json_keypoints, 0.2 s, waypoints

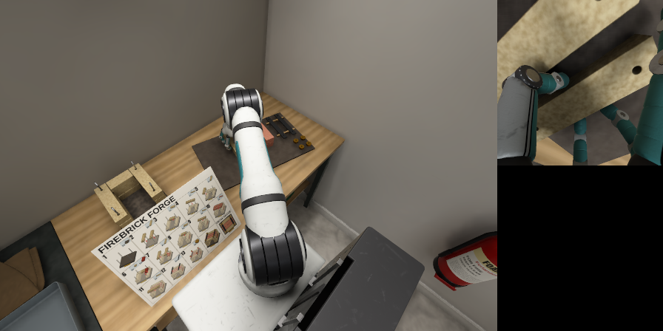R 625 -380 37, 0 0 -100, 26 96 0, 56, tips 0 -36 146, 113 -37 129, 21 29 146, -21 29 146, -113 -37 129. Base. Camera -4 132 900, 43 -43 -80, -70 -71 0
{"arm": {"points": [625.3, -379.5, 157.2, 615.0, -416.3, 37.3, 635.1, -342.9, 37.2], "thumb": [0.0, -36.1, 146.2], "index": [112.7, -36.5, 128.9], "middle": [21.2, 29.3, 146.1], "ring": [-21.0, 29.1, 146.4], "little": [-112.8, -36.7, 129.1]}, "base": [0.0, 0.0, 0.000]}

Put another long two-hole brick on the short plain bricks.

{"arm": {"points": [625.3, -379.7, 157.3, 615.6, -412.6, 37.3, 634.3, -346.6, 37.3], "thumb": [0.0, -31.4, 145.7], "index": [112.1, -36.6, 129.6], "middle": [17.8, 24.6, 145.8], "ring": [-18.5, 24.7, 145.7], "little": [-112.7, -36.6, 129.2]}, "base": [0.1, 0.1, 0.000]}
